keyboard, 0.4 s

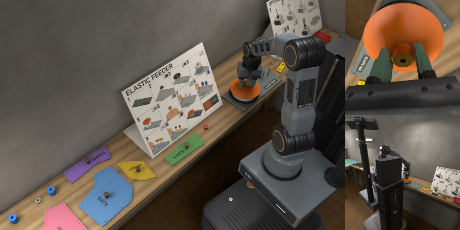R 330 1024 1081, 1 100 0, -100 1 0, 40. Base. Camera 1906, 0 75 66, 100 0 0

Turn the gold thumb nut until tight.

> x40
